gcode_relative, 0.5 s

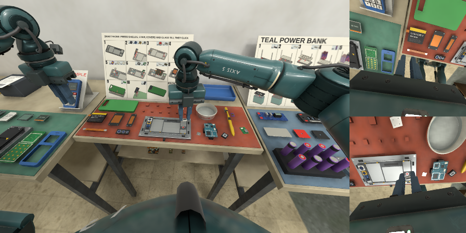R 463 -2 63, -1 0 -100, 16 -99 0, 15. L 436 388 133, 0 0 -100, 0 -100 0, 13. Base. Camera 112 6 386, 73 6 -68, 8 -100 0

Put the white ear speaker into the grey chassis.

T1 G91 G1 X-24.2 Y109.7 Z-1.2 A0.0 B-0.1 C-7.9 S13.7
